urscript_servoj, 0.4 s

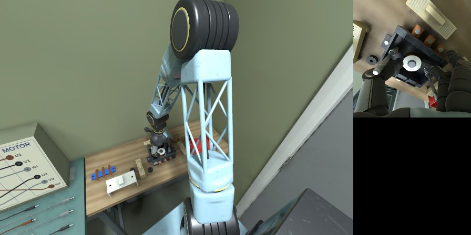R joints 31 24 21 133 -19 25 75, 509 -99 892, 0 0 -100, 36 -93 0, 40, tips 0 -33 175, 30 94 176, 0 30 177, -30 108 170. Torso joints 488. Camera 8 153 1647, 61 -44 -66, -59 -81 0
servoj([0.5368, 0.4156, 0.3589, 2.3290, -0.3348, 0.4390, 1.3035])
rq_move(187)
set_thumb([0.000, -0.033, 0.175])
set_index([0.030, 0.094, 0.176])
set_middle([0.000, 0.030, 0.177])
set_ring([-0.030, 0.108, 0.170])
set_torso([0.488])

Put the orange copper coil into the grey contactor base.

servoj([0.5316, 0.4188, 0.3540, 2.3313, -0.3384, 0.4324, 1.3075])
rq_move(211)
set_thumb([0.000, -0.027, 0.174])
set_middle([0.000, 0.021, 0.175])
